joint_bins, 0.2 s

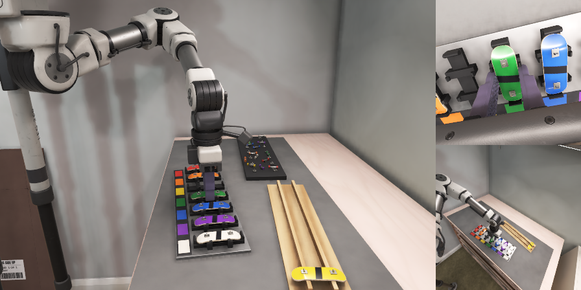R joints -50 105 109 134 92 66 -81, 574 -71 35, 0 0 -100, 0 -100 0, 27. Torso joints 608. Base. Camera 500 -749 375, 13 94 -31, 99 -15 -2

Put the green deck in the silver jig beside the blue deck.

128 128 128 128 128 128 128 92 128 128 128 128
